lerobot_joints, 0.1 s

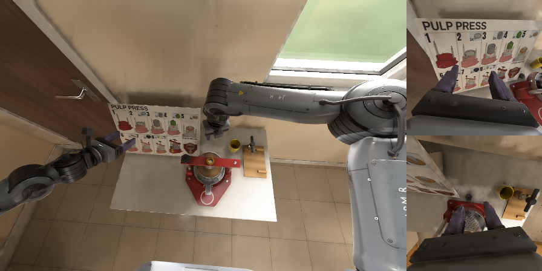R joints 100 10 -112 90 -69 9 -29, 488 -24 206, 2 1 -100, 33 -94 0, 43. L joints 73 99 -105 134 -9 -19 -100, 434 350 238, 74 -27 -61, -34 -94 0, 70. Torso joints 531. Base. Head 4 66. Camera 219 4 801, 41 3 -91, 7 -100 0
{"right_j1.pos": 100.4, "right_j2.pos": 10.0, "right_j3.pos": -112.3, "right_j4.pos": 90.1, "right_j5.pos": -68.9, "right_j6.pos": 9.0, "right_j7.pos": -29.1, "right_grip.pos": 46, "left_j1.pos": 73.3, "left_j2.pos": 99.4, "left_j3.pos": -104.7, "left_j4.pos": 133.8, "left_j5.pos": -9.0, "left_j6.pos": -19.1, "left_j7.pos": -99.6, "left_grip.pos": 74, "t1.pos": 530.8, "forward.pos": 0.0, "left.pos": 0.0, "turn_left.pos": 0.0, "pan.pos": 4.0, "tilt.pos": 66.0}

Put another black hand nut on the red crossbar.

{"right_j1.pos": 97.7, "right_j2.pos": 8.0, "right_j3.pos": -114.5, "right_j4.pos": 84.0, "right_j5.pos": -69.1, "right_j6.pos": 13.3, "right_j7.pos": -26.7, "right_grip.pos": 46, "left_j1.pos": 73.4, "left_j2.pos": 99.5, "left_j3.pos": -104.5, "left_j4.pos": 133.9, "left_j5.pos": -9.3, "left_j6.pos": -19.0, "left_j7.pos": -99.4, "left_grip.pos": 74, "t1.pos": 529.7, "forward.pos": -0.2, "left.pos": -0.1, "turn_left.pos": 0.0, "pan.pos": 4.0, "tilt.pos": 66.0}
